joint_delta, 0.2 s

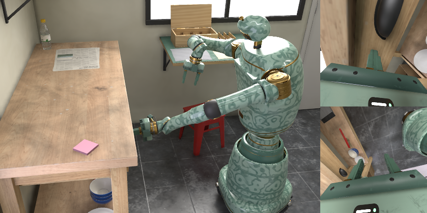R joints 96 54 -71 138 -137 119 138, 419 -185 913, 21 7 -97, -97 10 -21, 60. L joints 88 3 -124 47 5 -60 57, 797 88 774, 99 2 -13, -13 1 -99, 0. Torso joints 200. Base. Camera 857 1519 1737, -14 -86 -49, -99 15 1

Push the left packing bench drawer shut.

L486492526462474530481500 B500500500
